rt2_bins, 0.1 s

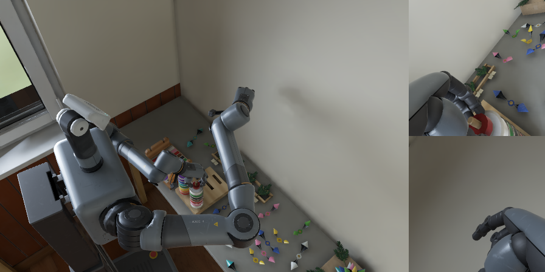R 630 78 517, 33 30 -90, 65 62 44, 48, tips 17 2 124, 27 90 125, 6 44 75, -13 40 66. L 394 22 202, 0 0 -100, -98 21 0, 24, tips 15 -26 123, 25 -67 125, 6 -67 125, -14 -60 121. Camera 68 -662 1479, 29 55 -78, 88 -48 -1

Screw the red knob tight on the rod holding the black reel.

0 128 128 128 128 128 128 128 128 128 128 128 128 128 128 128 128 128 128 128 128 128 128 128 128 128 230 129 128 128 128 128 128 128 128 128 128 128 128
